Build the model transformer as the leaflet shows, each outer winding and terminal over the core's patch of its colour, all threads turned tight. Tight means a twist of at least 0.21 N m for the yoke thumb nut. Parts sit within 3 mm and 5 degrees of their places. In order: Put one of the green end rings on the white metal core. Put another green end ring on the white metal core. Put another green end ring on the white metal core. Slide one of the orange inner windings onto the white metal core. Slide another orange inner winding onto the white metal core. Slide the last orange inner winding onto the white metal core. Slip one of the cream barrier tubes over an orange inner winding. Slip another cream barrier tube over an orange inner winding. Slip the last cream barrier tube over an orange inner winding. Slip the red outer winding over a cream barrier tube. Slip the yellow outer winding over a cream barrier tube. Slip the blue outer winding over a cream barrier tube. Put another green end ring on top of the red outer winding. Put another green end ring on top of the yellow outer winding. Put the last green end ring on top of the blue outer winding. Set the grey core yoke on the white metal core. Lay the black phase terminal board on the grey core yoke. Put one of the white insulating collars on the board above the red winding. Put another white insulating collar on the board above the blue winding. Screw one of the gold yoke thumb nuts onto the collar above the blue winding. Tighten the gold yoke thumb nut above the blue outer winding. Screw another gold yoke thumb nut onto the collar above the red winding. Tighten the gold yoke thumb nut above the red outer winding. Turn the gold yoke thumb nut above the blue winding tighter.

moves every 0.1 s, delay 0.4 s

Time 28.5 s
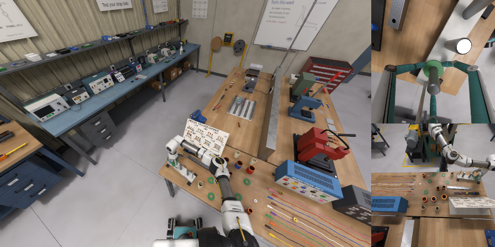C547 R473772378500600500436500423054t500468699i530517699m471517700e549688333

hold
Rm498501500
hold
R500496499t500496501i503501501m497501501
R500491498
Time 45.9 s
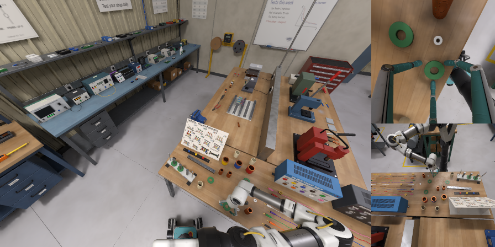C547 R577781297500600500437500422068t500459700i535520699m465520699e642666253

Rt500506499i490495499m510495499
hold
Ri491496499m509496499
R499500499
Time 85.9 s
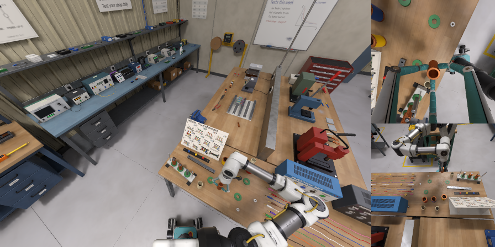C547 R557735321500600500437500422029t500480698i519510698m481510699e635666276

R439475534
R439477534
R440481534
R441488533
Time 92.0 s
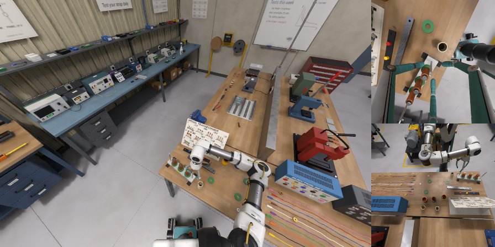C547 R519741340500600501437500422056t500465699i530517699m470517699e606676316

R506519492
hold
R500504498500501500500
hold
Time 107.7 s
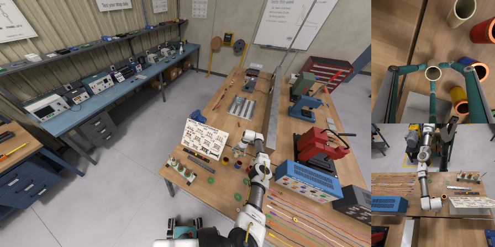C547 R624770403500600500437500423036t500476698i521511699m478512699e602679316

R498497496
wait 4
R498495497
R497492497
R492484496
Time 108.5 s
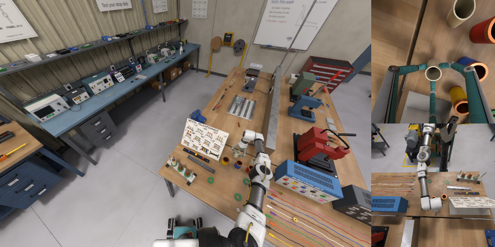C547 R624770402500600500437500423036t500476698i521512699m478512699e603679316

R485477494
R473468491
R462462488
R452459485
R445460483
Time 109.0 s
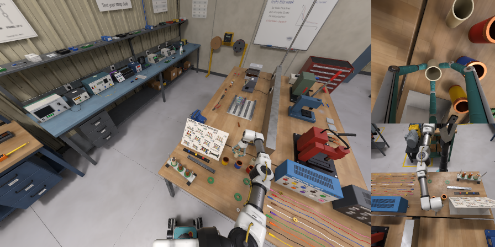C547 R623768402500600500437500423036t500476698i521512699m478512699e604678315

R440466482i483492495m517492495
R436472481
R433478481
R431482480
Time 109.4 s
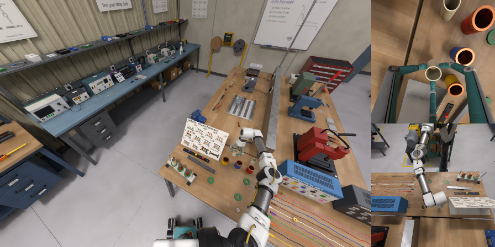C547 R612757399500600501437501423036t500476698i521512699m478512699e613673309

R430486479
R430487479e492497509
R430488480
R429488480
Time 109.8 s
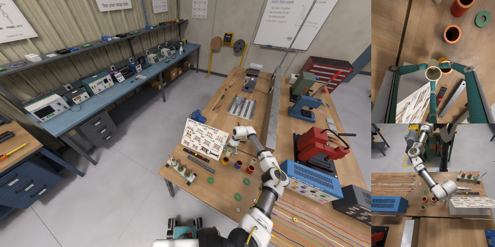C547 R592748394500600501437501423036t500476698i521512699m478512699e615671307

R429488480
R429489480
R429489480
R430488480
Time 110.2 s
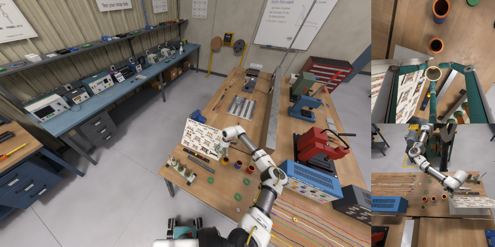C547 R573745389500600500437501423036t500476698i521512699m478512699e613670309

R430488480t500509498i482493495m518493495
R430488480
R429488480
R430488480
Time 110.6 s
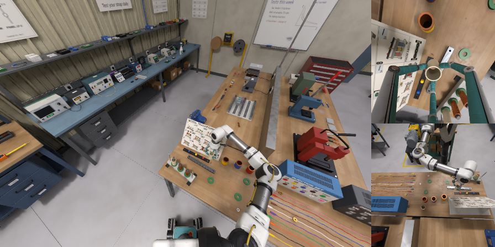C547 R551742383500600500437500423036t500476698i521512699m478512699e608670314

R429488480
R430488480
R430489480
R432490480
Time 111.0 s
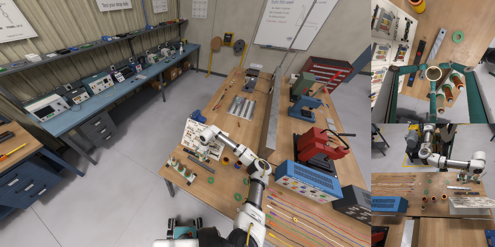C547 R527738377500600500437500423036t500477698i521512699m478512699e595671323

R438493482
R447495484
R461498488
R475500491
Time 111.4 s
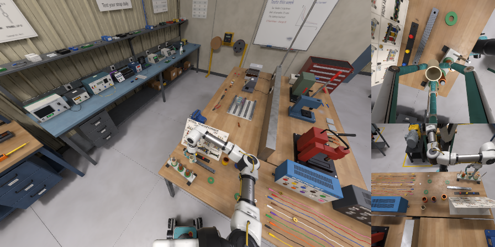C547 R508735372500600500437500423036t500477698i521512699m478512699e585670329

R486501495
hold
hold
hold
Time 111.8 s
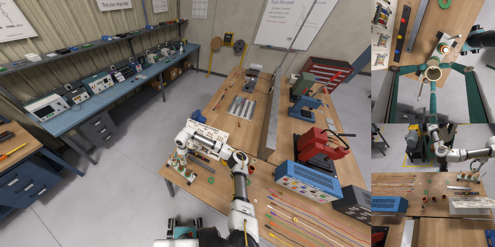C547 R491734367500600500437500423036t500477698i521512699m478512699e573670333

hold
hold
hold
R500500500
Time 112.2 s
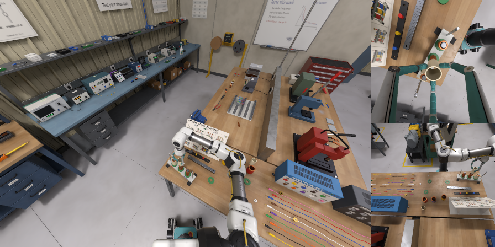C547 R488735366500600500437500423036t500477698i521512699m478512699e571671334

hold
R500500500
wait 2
R499501499
R499504499
R498508498
R498513498
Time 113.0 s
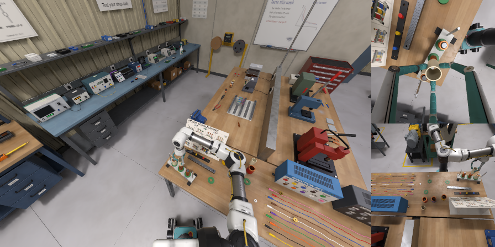C547 R488735366500600500437500423036t500477698i521512699m478512699e571671334

R498516498i481493494
R498519498
R499523499
R499527499
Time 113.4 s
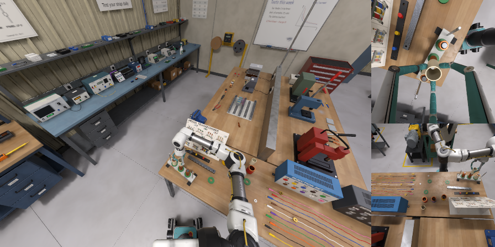C547 R488737366500600500437500423036t500477698i521512699m478512699e571671334

R499533499
R499536499
R499535499
R498531499
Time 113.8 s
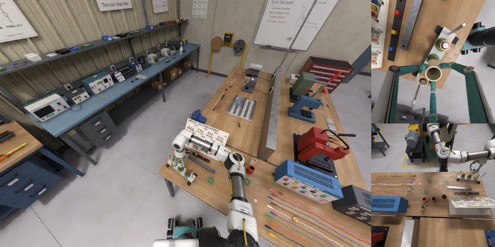C547 R488743366500600500437500423036t500477698i521513699m478512699e571674333

R499522499
R499515498
hold
hold
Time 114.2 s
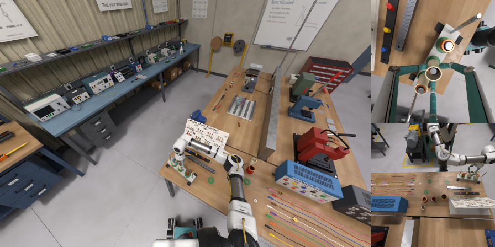C547 R488754366500600500437500423036t500477698i521513699m478513699e570680332

R499500499t500508498i482492494m519493494
hold
hold
Rt500504499i491496497m510496497
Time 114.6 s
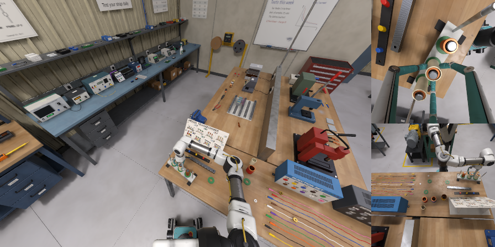C547 R488759366500600500437500423036t500477698i521513699m478513699e570683332

Rt500501500i499500500m500499500
Rt500499500i501501500m499500500
Rt500498500i501501500m499501500
Rt500498500i501501500m499501500
Rt500497500i502501500m498501500
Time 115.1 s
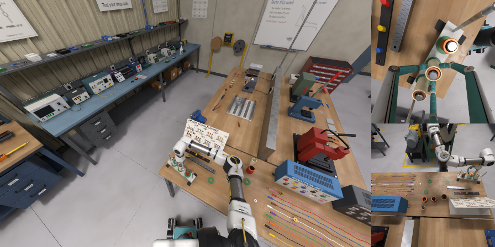C547 R488759366500600500437500423036t500477698i522513699m478513699e570683332

Rt500497500i502502500m497502500
Rt500497500i503502500
Rt500497500
Rt500497501
R499496499t500495501i503501500m497502500
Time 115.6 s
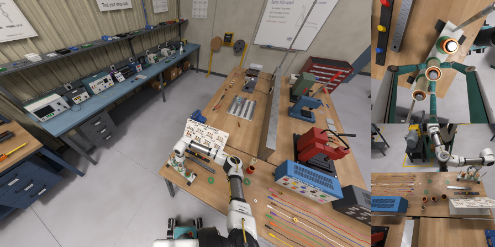C547 R488759366500600500437500423043t500473698i524514699m475514699e570683332

R499490499i503501500
R501480499
R504467499
R512460500
R524459501
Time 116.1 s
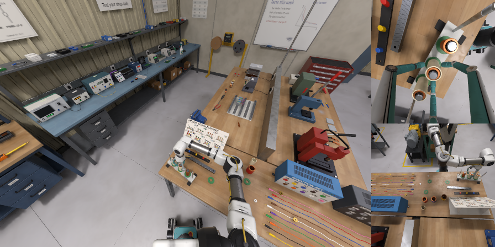C547 R488759366500600500437500423053t500467699i528516699m472517699e570683332

R539466503
R554478505e545485487
R564489505
R570497506
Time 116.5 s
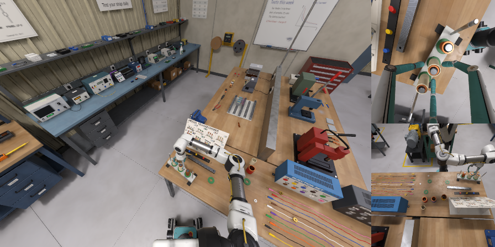C547 R490750366500600500437500423055t500466699i529517699m470517699e572679332

R573502506
R574505506
R574505506
R573505506
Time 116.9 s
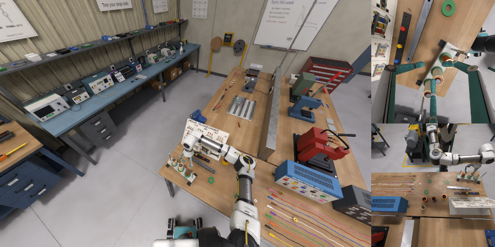C547 R507743368500600500437500423055t500466699i529517699m470517699e584674329

R573505506
R573505506
R574505506
R574505506
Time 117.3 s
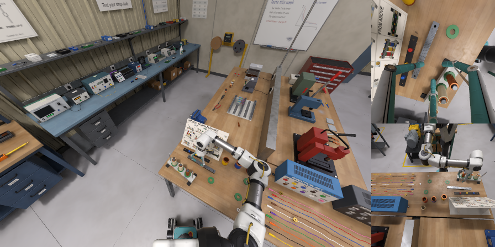C547 R530745370499600500437500423055t500466699i529517699m470517699e601673320

R574505506
R574504506
R574504506
R574504506
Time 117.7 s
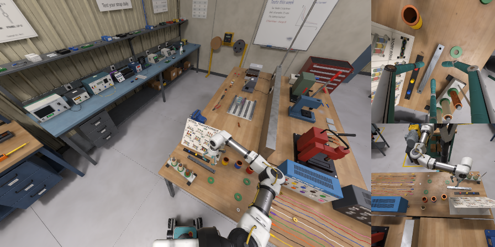C547 R553747373499600500437500423055t500466699i529517699m470517699e613673309

R574505506e517495478
R574505506e514493482
R574505506e512495483
R574504507
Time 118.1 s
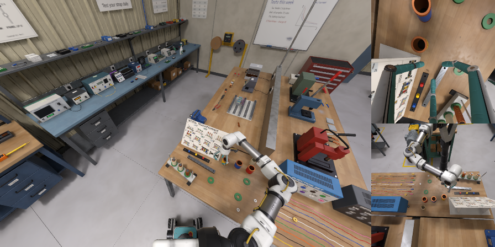C547 R579749375499600500437500423055t500466699i529517699m470517699e623671298

R574505506
R573504506
R573504506
R574504506
